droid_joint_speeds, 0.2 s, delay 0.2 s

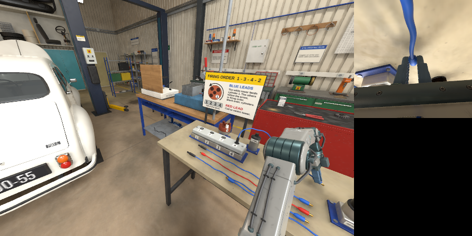R joints 39 47 -24 61 -11 76 -83, 378 -551 38, -40 -24 -88, 50 -86 0, 14. Torso joints 329. Base. Camera 16 147 553, 90 -3 -43, -4 -100 0

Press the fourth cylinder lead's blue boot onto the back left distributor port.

[0.00, 0.00, 0.01, -0.01, -0.01, 0.01, 0.00, 1.00, 0.089, 0.000, 0.000, 0.00]
